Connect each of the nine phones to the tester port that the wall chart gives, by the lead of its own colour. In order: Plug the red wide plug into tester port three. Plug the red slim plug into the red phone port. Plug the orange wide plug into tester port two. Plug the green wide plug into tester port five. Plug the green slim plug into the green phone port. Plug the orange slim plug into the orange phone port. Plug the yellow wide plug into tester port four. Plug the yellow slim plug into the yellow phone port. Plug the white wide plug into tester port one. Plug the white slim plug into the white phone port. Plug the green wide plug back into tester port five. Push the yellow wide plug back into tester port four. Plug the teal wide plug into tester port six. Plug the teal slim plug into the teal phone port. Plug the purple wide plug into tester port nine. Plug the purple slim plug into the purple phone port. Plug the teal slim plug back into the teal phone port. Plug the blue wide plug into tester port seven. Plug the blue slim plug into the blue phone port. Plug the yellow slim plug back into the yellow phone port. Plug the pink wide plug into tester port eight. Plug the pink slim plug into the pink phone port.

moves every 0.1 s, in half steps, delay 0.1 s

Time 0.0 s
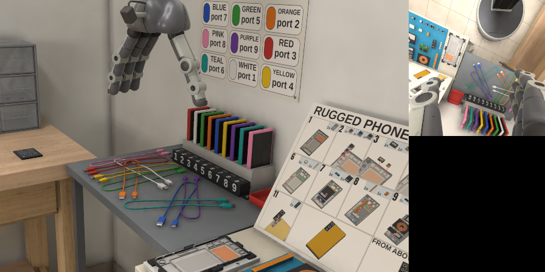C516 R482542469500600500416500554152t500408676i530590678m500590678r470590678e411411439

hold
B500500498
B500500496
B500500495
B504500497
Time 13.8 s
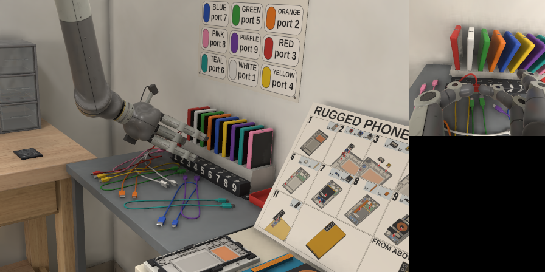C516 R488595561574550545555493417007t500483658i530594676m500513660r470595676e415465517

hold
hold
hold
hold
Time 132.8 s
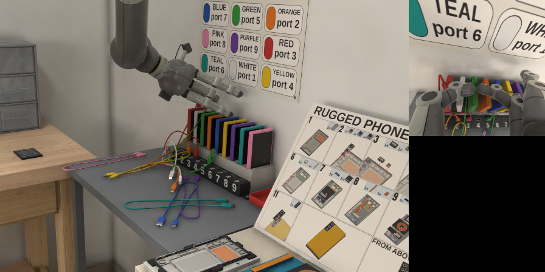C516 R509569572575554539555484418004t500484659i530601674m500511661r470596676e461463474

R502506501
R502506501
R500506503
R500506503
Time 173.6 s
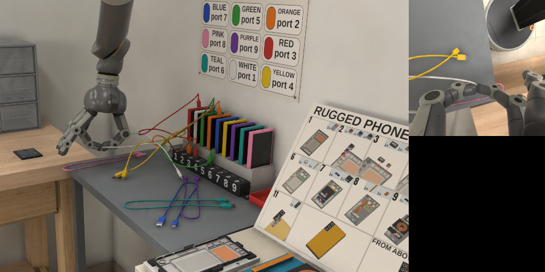C516 R435601551491599489408487463000t500489659i530603672m500508661r470603673e457469485

R494496495
R497498497
hold
hold
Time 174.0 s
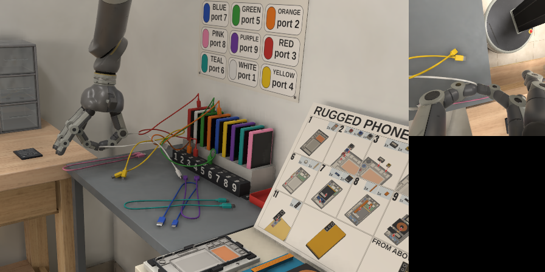C516 R434600549491599488410486459000t500489659i530603672m500508661r470603673e457468484

hold
hold
hold
hold
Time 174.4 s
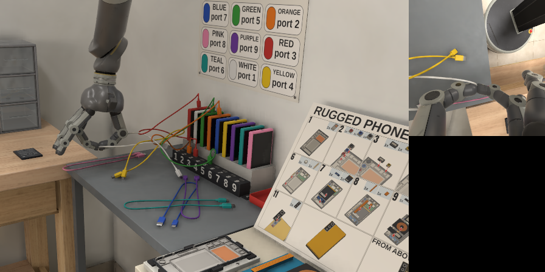C516 R434600550491599488410486460000t500489659i530603672m500508661r470603673e457468484

hold
hold
hold
hold
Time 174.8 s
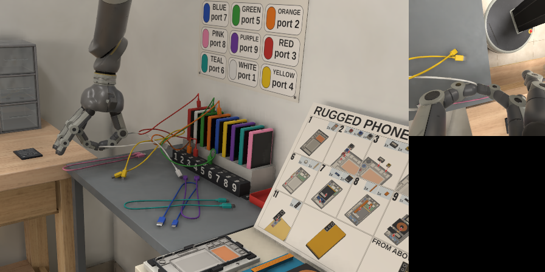C516 R434600550491599488410486460000t500489659i530603672m500508661r470603673e457468484

hold
hold
R492500493
R484500488
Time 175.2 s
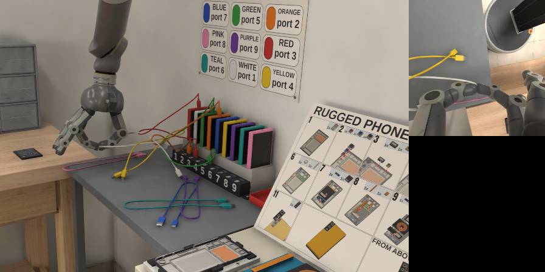C516 R433600549491599488410486460000t500489659i530603672m500508661r470603673e457468484

R482500487
R482498487
R480500486
R480500486
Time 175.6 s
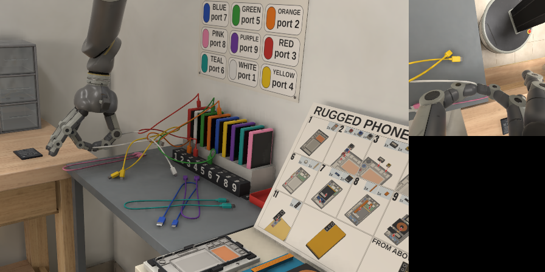C516 R429600547491599488410487459000t500489659i530603672m500508661r470603673e456466484

R482500484
R483500486
R482500487
R482500487e504500495
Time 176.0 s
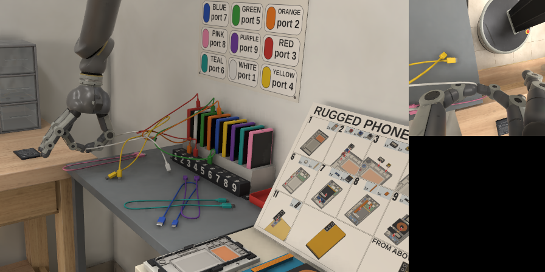C516 R425600543491599488410487460000t500488659i530603672m500508661r470603673e455464484

Re504502495
R497500497
hold
hold
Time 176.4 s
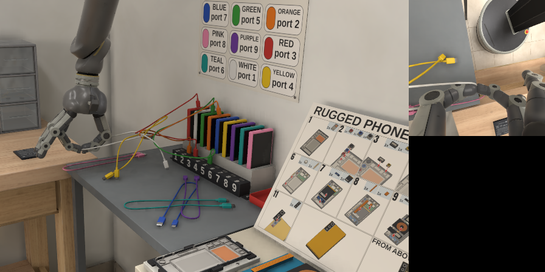C516 R424600542491599488410486460000t500488659i530603672m500508661r470603673e456464483

R498500499
hold
hold
hold
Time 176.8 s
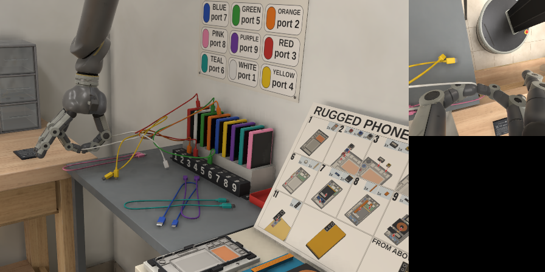C516 R424600542491599488410486460000t500488659i530603672m500508661r470603673e456464483

hold
hold
hold
hold
hold
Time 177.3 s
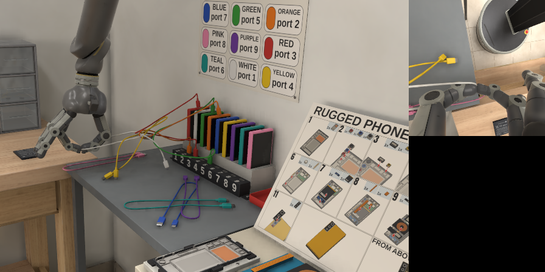C516 R424600542491599488410486460000t500488659i530603672m500508661r470603673e456464483

hold
R503486503498498506500
R509470505497496510500
R512466505497496510500
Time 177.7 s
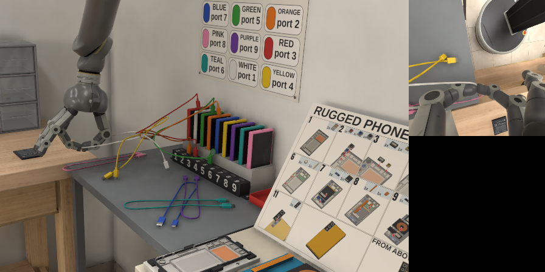C516 R424598543488598487410483459000t500488659i530603672m500507661r470603673e456464483

R510468503494496510500
R510466506494498510500
R512466505494498510500
R513466503494496510500
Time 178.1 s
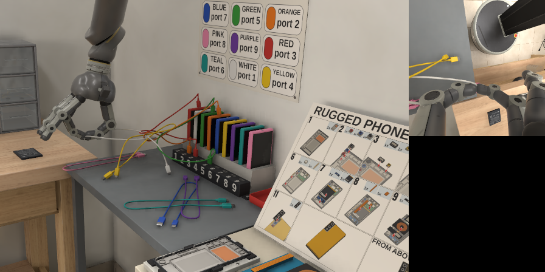C516 R426590544481597483413475457000t500488659i530603672m500508661r470603673e458464479

R513468506494496510500
R512470508494496510500e507510495
R513470506495496509500e513520490
R516468506495498509500e518526489
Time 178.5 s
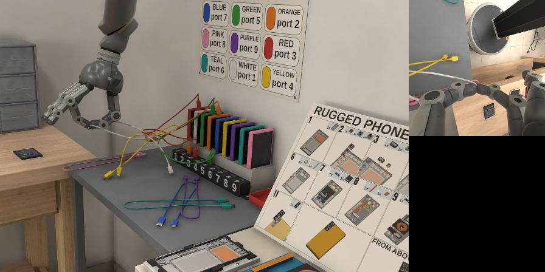C516 R429583545474594478417466456000t500488659i530603672m500508661r470603673e460465477

R517470504494498510500e516530490
R516470506494496510500e514532493
R518470507495496509500e514534493
R518470507493496508500e510532498
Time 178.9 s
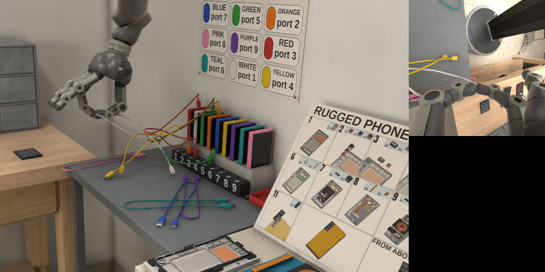C516 R433575546467591474421458455000t500488659i530603672m500508661r470603673e463471475

R516472506493498508500e507530501
R515472507495498509500e511546502
R513474506495496509500e515564495
R510486503e510546495
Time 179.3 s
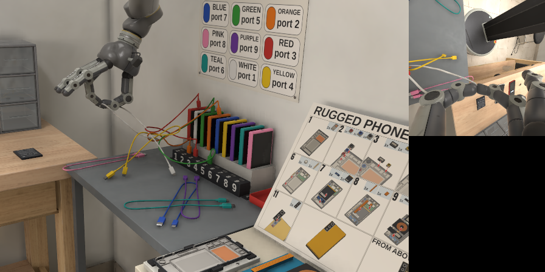C516 R436569547462587470425452455000t500488659i530603672m500508661r470603673e466479474

hold
hold
R498500499
hold
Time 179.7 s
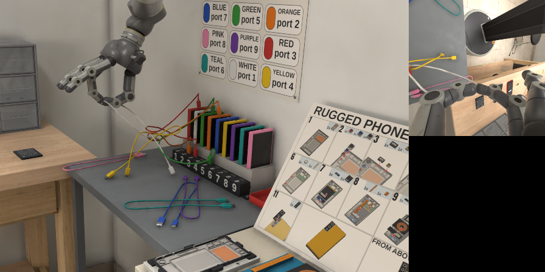C516 R437568548461587468426450455000t500488659i530603672m500508661r470603673e467485473

hold
hold
hold
hold
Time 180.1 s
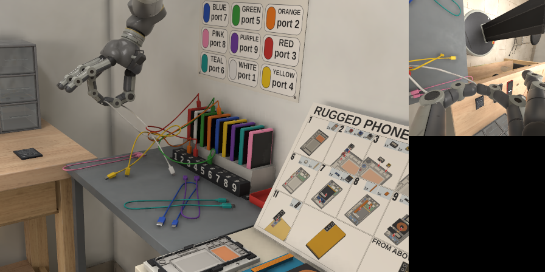C516 R437568547461587468426450455000t500488659i530603672m500508661r470603673e467485473

hold
R492510509501510498500
R486520520504518495500
R485524524505522494500
